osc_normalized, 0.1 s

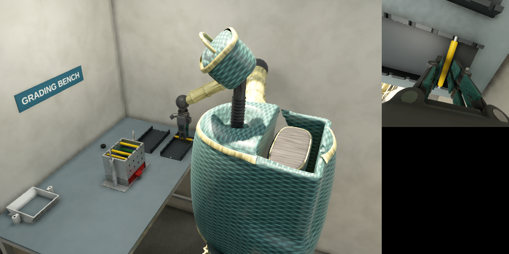R 581 -646 52, 0 0 -100, 5 -100 0, 23. Base. Camera -201 869 1084, 38 -78 -50, -90 -43 -1

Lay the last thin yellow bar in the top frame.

[0.001, -0.004, -0.029, 0.000, 0.000, 0.000, 0.59, 0.000, 0.000, 0.000]
